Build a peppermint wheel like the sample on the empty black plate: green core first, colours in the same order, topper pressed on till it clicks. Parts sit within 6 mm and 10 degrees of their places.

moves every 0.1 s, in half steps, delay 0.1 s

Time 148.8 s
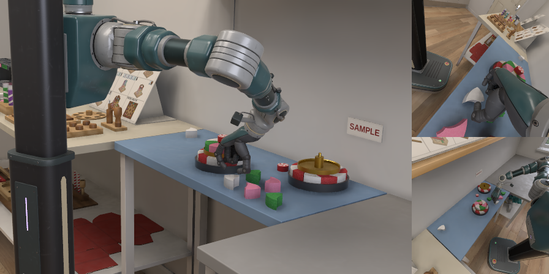C514 R520617623496600496433501575028t516517607i516576608m507544574r490540566l478539560e513532543

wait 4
R499500501
hold
hold
hold
R499512504501498501500
R499524507501496501500
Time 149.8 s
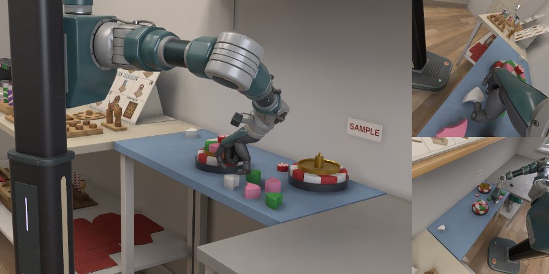C514 R520617623496600496434501575028t516517607i516576608m507544574r490540566l478539560e513532543

R499526507
R499520501t501504500i501497500
R497514500t501506500i501495500
R497510500i501495500
Ri500495500
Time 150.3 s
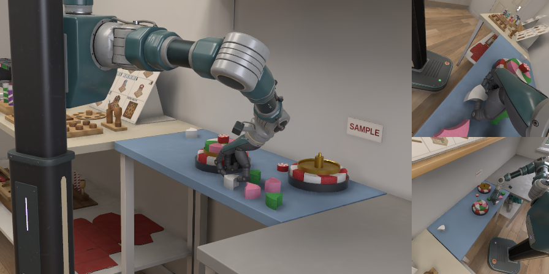C514 R520623624496600497432500574023t517520607i517574608m507544574r490540566l478539560e516533546

Rt500501499i500495500
Ri500495500
Rt500499499i500499499
Rt500502499i500498498r500500499l501500499
Rt500505499i501496498m500500497r500500497l501500497
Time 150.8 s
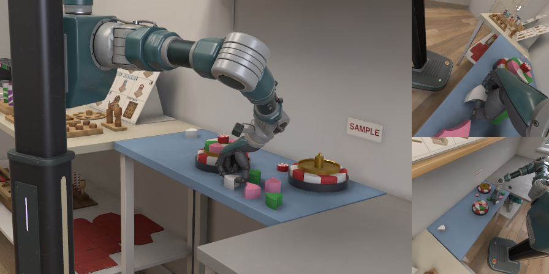C514 R520623624496600497432500574019t517522606i517568608m507544574r490540566l478539560e517533546

Rt500506499i501494498
Rm500500497r500500497l501500497
R497498500t501507498i501492498m500500497r500500497l501500497
R497486500t501508498m500500497r500500497
R500470500500504500500t501508497m500500497r500500497l500500498
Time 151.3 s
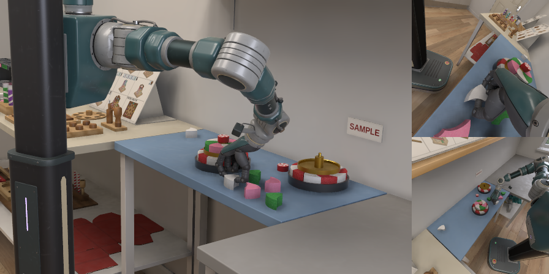C514 R520623624496600497432500574017t517524607i517568607m507544570r490540562l479539556e517533546

R506448503500516500500i501491497m500500497r500500497l500500498
R516430506500528500500m500500497l500501498
R536424511500542500500t500508497m500500497r500501498
R557428517500554500500
R576446523500560500500m500501498r499501499l500501499e488500489
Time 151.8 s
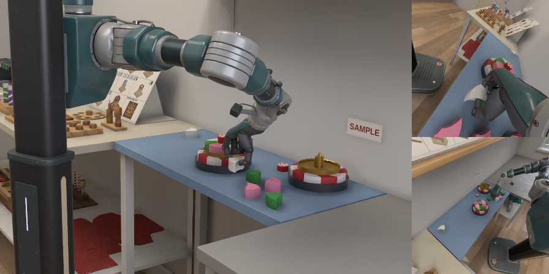C514 R524610625495600497447500585017t518524607i517568608m507544565r491540558l479540552e510531540

R583464525500560500500
R585480526500560500500
R585492526500560500500r500501499l500501499
R586496527500560500500
R588498529500560500500
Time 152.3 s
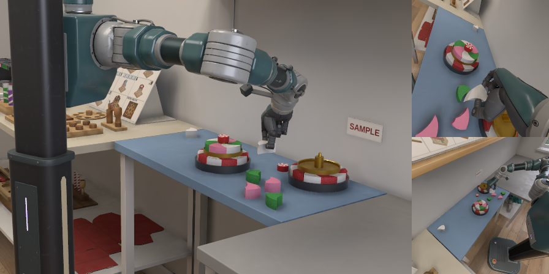C514 R546601631494600500499500600017t517524607i517568608m507545563r490541557l478541551e511530541

R592500530500560500500
R595502530499556499500
R585502526499546499500
R569504522499534499500
R546506515499520499500
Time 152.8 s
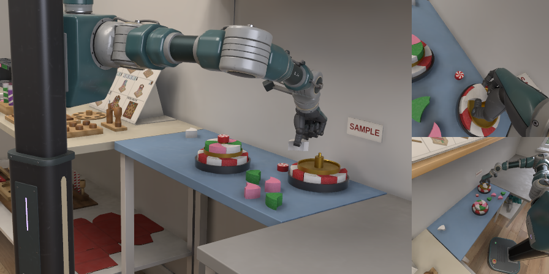C514 R570601638494600503548501588017t517524607i517568608m507545563r490542556l478542551e520528550

R524508509
R509506502500502497500
hold
R497500500
hold
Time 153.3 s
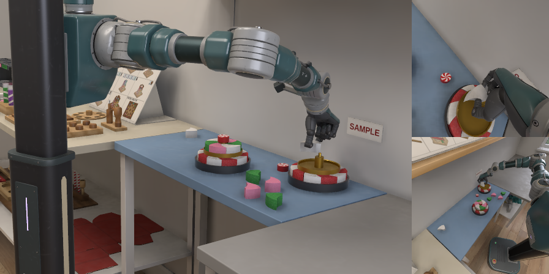C514 R577603640495600503556501583017t517524607i517568608m507545563r490542556l478542551e523529554

hold
hold
hold
R496498499
hold
R494498500
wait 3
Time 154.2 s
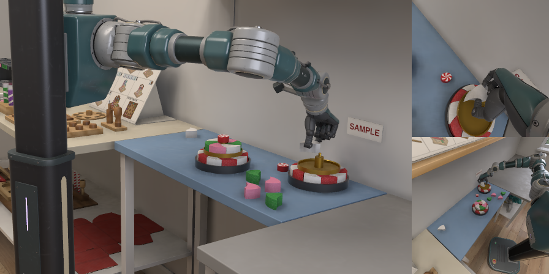C514 R577603640495600503556501583017t517524607i517568608m507545563r490542556l478542551e523529554

R499504499500498500500
R499512499
R499524499
R497530500e506510505
R496530499
R497522500
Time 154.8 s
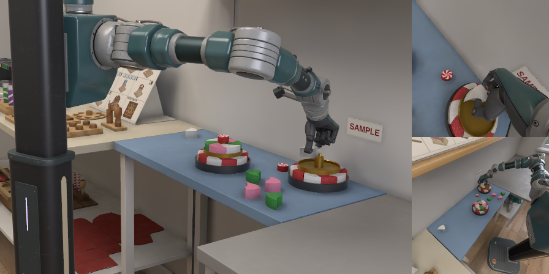C514 R577608640495600502555501584017t517524607i517568608m507545563r490542556l478542551e524530555

R496514499
R497508500t499506498i501493497r500501500
Rt500502499i501497499
Rt500499500i500501500r500499500
Rt500498500r500499500
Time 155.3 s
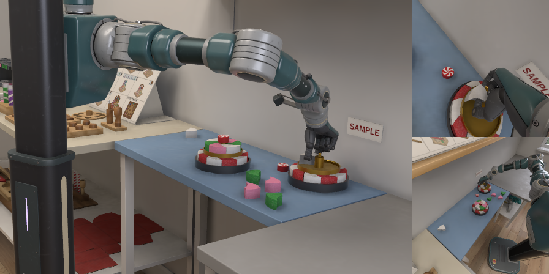C514 R577611640495600503555501584017t517524607i517568608m507545563r490543556l478542551e525531556

Rt500497500i500502500
Rt500497500i500502500
Rt499496500i499506500m500500502r500500501l500499501
Rt499498499i499504499m500499505r500498503
Rm500500506r500499506l500499504
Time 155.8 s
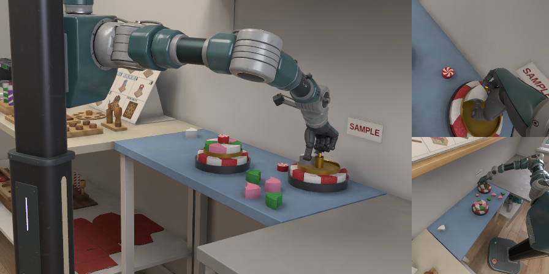C514 R577611640495600503555501584024t517520607i517572609m507545563r490542557l478541551e525531556

Rm500500506l500499503
Rm500500505r500500503l501499506
Rm500499505r500500502
Rr500500502l501499504
Rr500500502l500500502
